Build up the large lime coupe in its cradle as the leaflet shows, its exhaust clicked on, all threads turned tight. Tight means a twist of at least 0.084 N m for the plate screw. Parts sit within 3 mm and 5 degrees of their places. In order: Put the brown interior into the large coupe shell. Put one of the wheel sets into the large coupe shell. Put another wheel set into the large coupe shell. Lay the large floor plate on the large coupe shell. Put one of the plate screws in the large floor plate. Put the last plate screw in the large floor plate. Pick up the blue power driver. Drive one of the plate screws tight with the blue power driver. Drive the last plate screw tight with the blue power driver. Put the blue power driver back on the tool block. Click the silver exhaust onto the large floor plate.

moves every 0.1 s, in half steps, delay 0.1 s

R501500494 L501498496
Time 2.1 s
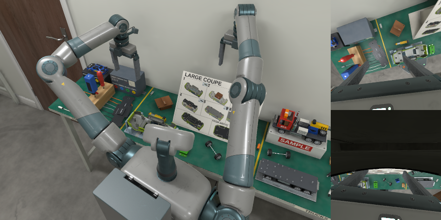C546 R574688490500600500582500442128e566656413 L445702505500600500582500443128e382653450

B497503502
B489511507
B479521514
B469531520
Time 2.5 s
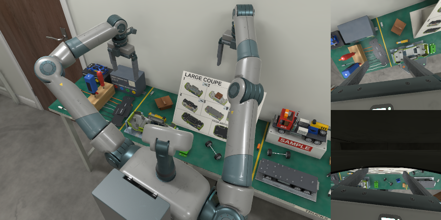C546 R567688491499600500583501444128e559656413 L438702503499600500583500444128e374653447

B461538525
R493498493 L494498497 B457543527
B456543528
B459541527
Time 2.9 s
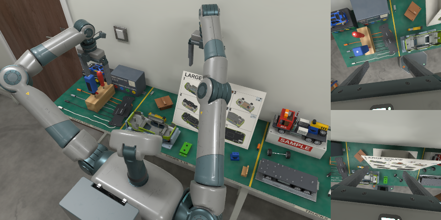C546 R534687491500600500586500450128e537656414 L405702495500600500586500450128e351654437

B464535524
B472528519
B482518512
B492508505
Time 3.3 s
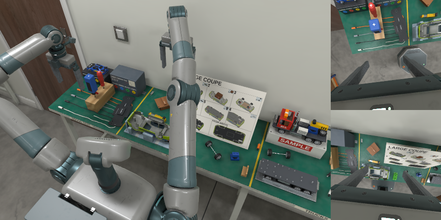C546 R506687490500600500589499455128e512656413 L376702486501600500590499455128e325653424

hold
hold
hold
hold
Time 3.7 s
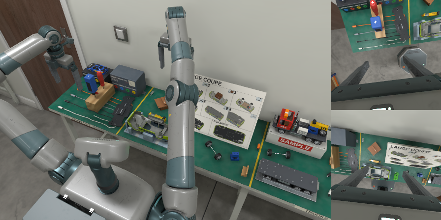C546 R506688491500600500590500455128e509657413 L376702485500600500590500456128e322653422

hold
hold
hold
hold
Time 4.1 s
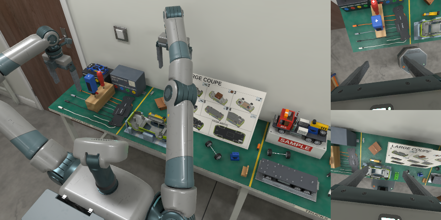C546 R504688490500600500590500456128e508656413 L375702485500600500590500456128e321653422

hold
hold
hold
hold
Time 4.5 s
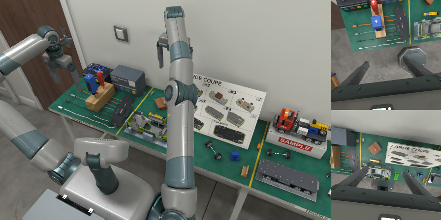C546 R504688490500600500590500456128e508656413 L375702485500600500590500456128e321653422

L499500496
L491502494500498500500
L481506493500496500500
L471512491500494498500
L463518488498492498500
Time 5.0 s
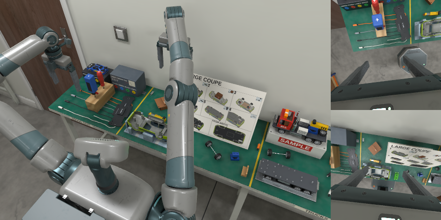C546 R505688490500600500590500456128e508656413 L372703485500600500590499457128e319655421

L458524485498492498500e466532486
L452530484498490498500e464538486
L450536482498490498500e458546483
L448544482497490495500e456556485
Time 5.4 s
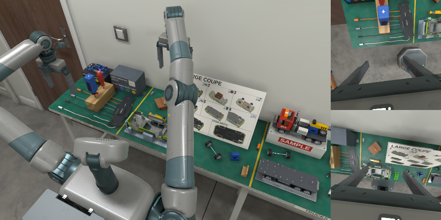C546 R505688490500600500590500456128e508656413 L365708483502600499592497462128e313661418

L449552480497490495500e453564488
L453560478495490495500
L459566479495492495500
L467572479495494495500
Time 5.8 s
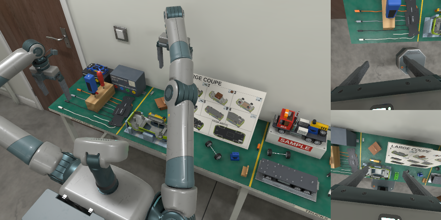C546 R504688490500600500590500456128e508656413 L358716480505600497594494467128e306670416

L475576480495496495500e463592506
L487578482494498497500e469596515
L496580485494500497500e476598523
L508580487494502497500e483598530
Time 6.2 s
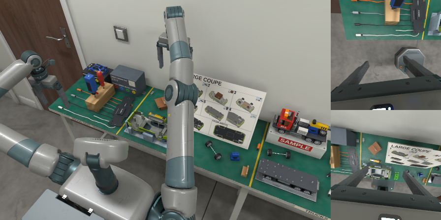C546 R504688490500600500590500456128e508656413 L354730477509599494595490469128e299688417

L520576491494506497500e490596537
L531572495496508497500e497596544
L539568496498510500500e506592552
L549562500498512500500e513588557
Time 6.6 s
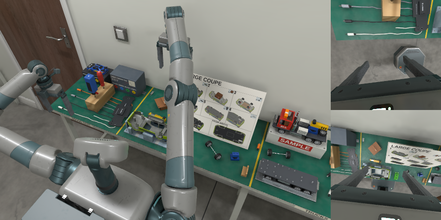C546 R505688490500600500590500456128e509656413 L357743476510599491593487466128e297703422

L555556501500514502500e520578562
L558548503502516502500e526568563
L562538504504516503500e531558562
L562530506506516503500e535552562
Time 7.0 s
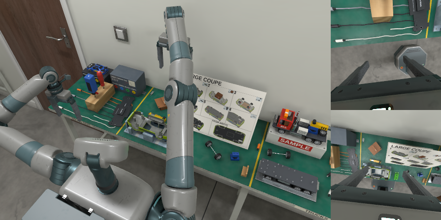C546 R505688490500600500590500456128e508657413 L365751477509599491591488460128e300712429

Re497506506 L562524506507516505500e537540561
L560518506507516505500e537532559
L558514505509516506500e539524557
L556508505509514506500e540518555
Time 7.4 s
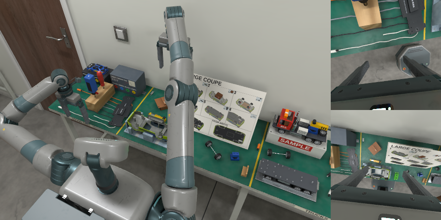C546 R504688490500600500590500456128e509656413 L375755478505600493587492452128e305719438

L548504504509512506500e535512546
L540500504507510505500e530506539
L534498503507510505500e525504532
L528498502506508503500e522502526
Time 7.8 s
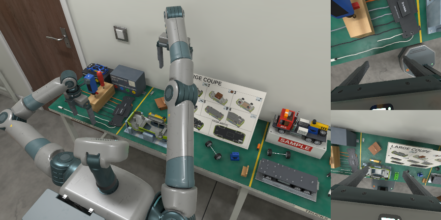C546 R505688490500600500590500456128e508656413 L382756480502600498584498446128e310722446

L522498500504506503500e519502521
L514498498
L508498499502502500500
hold
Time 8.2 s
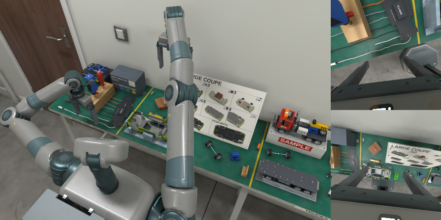C546 R505688490500600500590500456128e508656413 L386756480500600500582500443128e314722450

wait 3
L501496496
hold
L501494494
hold
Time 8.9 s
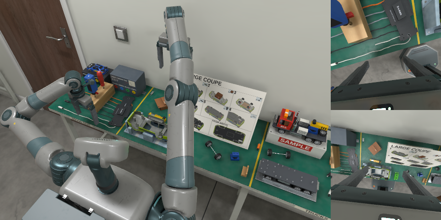C546 R505688490500600500590500456128e509656413 L386756480500600500582500443128e314722450

hold
hold
R521506485502506500460 L520482499500504500460
R539510474502512500460e569462458 L538468502500506500460e538494541
R566516456504520503460e611448437 L566450505500510500470e563480563
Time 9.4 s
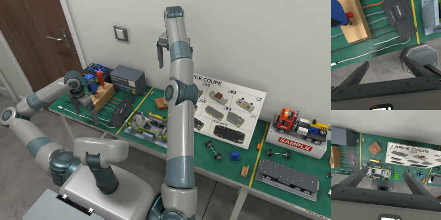C546 R505688490500600500589500454101e513653410 L387755480500600500581500442101e316722453

R588522443506526503472e628450423 L594438507500514500500e581460576
R606526434506532503500e634454410 L617438513500520500500e598444583
R617530426508536503500e635462404 L637456520500524500500e609430580
R622532420505538505500e637480404 L647476532500526500500e614418573
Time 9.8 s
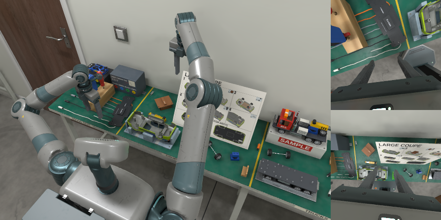C546 R520692482499600502581502442060e535644395 L402746482500600500576500435087e330714465

R626534419506538503500e631492405 L651490544502526500500e616410561
R628534421506538503500e630512409 L651494555502526500500e621416554
R628534421506540503500 L650496563502526500500e631440553
R628534421506540503500e618530411 L650496565502526498500e640462549
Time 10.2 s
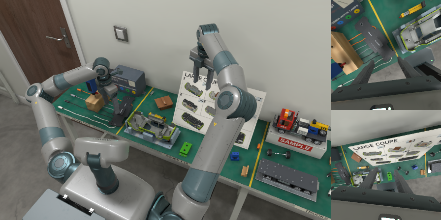C546 R538697471499600506569505428060e551643383 L423744488499600499567500426087e344703473

R630534422506540503500e609536412 L651498567502526498500
R630534420506540503500e603542411 L652500565502526498500
R630536420506540503500e601552413 L652500563502526498500
R630534422508540503500e589552413 L652500563502526498500
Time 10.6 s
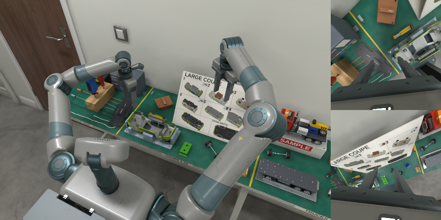C546 R561704458499599510548510413060e574649364 L450744501499600499554500416087e374697482

R630534422506540503500 L652500565502528498500
R630534422506540503500e576560419 L650502565502526498500
R630534422506540503500 L648502564500526498500
R628536421506540503500 L627514555500522498500
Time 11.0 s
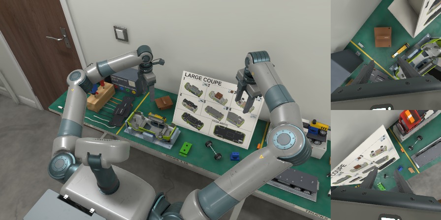C546 R583710445499599514527514405060e587658350 L474744511499600499541500409087e400696484

R628534421506540503500 L587536536502516498500
R628534421506538503500e550566431 L545546519502510498500
R626532423506540501500 L515536508
R623538425506538501500
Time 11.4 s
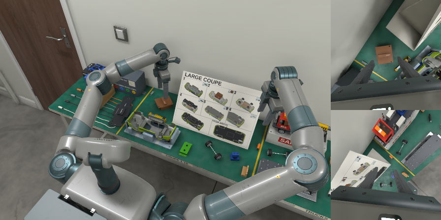C546 R604716433500598518505518402060e596668336 L489748518499600500533500406087e413699483

R621548426504534501500 L500506500
R605570436504530501500e534570453
R576600454502524500500e533576461
R543624474502516500500e529576468
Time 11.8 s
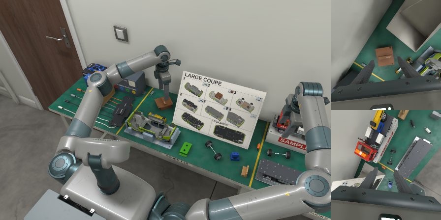C546 R622723423503598520488520403060e600676329 L489750518500600500532500405087e413700483

R518640489e524568477
R504632499
R499610504
R499578508
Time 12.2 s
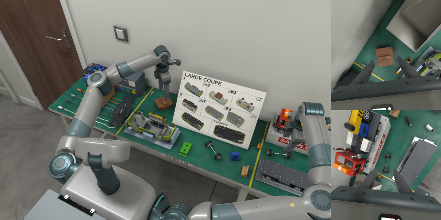C546 R628744420504598520481521404060e604687324 L489750518500600500533500405087e413700483

hold
R498516502
hold
hold
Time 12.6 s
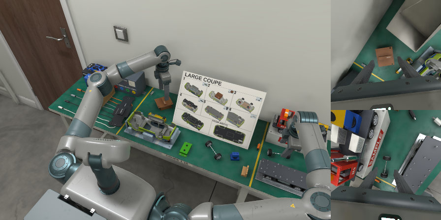C546 R628754421504598520481521404060e605691324 L489750518500600500533500405087e413700483

hold
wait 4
R496494499 L494500499
R494494499
hold
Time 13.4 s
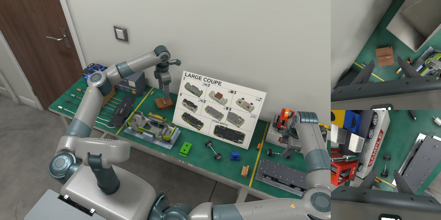C546 R628754421504598520481521404060e605691324 L489750518500600500532500405087e413700483

L496498499
hold
hold
L496516501
L494536501
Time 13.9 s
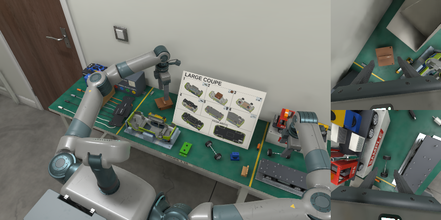C546 R628754421504598521481521404060e605691324 L489750518500600500533500405087e413700483

L493562503500498498500e489530506
L493572503e492536509
L494566501
L496550499
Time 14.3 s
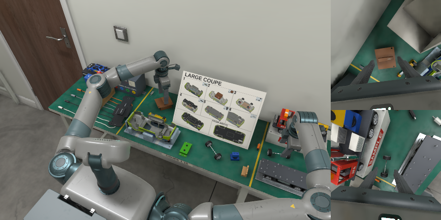C546 R628754421504598521481521404060e605691324 L488761519500600500533500406087e410705485

L498530498
hold
hold
hold
